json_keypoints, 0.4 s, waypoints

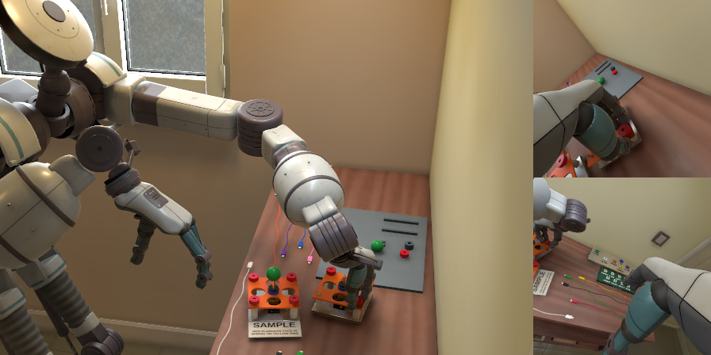R 618 -331 319, 0 0 -100, 100 0 0, 119, tips 21 -14 152, 30 130 154, 6 130 155. L 874 48 71, 0 2 -100, -6 -100 -2, 25, tips 21 -36 153, 33 -81 155, 9 -81 154. Base. Camera 1216 -1279 1059, -35 82 -45, 92 40 1
{"right": {"points": [617.9, -331.3, 438.7, 548.5, -331.3, 318.6, 687.5, -331.4, 318.8], "thumb": [21.3, -13.6, 151.9], "index": [30.0, 129.6, 153.6], "middle": [5.7, 130.3, 154.5]}, "left": {"points": [874.4, 46.1, 191.5, 872.8, 25.6, 71.1, 875.3, 70.2, 71.8], "thumb": [21.3, -35.7, 152.8], "index": [33.4, -80.6, 154.6], "middle": [9.3, -80.9, 154.5]}, "base": [0.0, 0.0, 0.000]}

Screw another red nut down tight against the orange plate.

{"right": {"points": [618.0, -330.9, 439.0, 548.5, -330.8, 319.0, 687.5, -331.0, 319.1]}, "left": {"points": [874.7, 46.6, 191.9, 869.2, 31.6, 71.7, 880.1, 65.6, 72.2], "thumb": [21.3, -41.6, 152.8], "index": [33.4, -75.7, 154.6], "middle": [9.3, -75.6, 154.6]}}
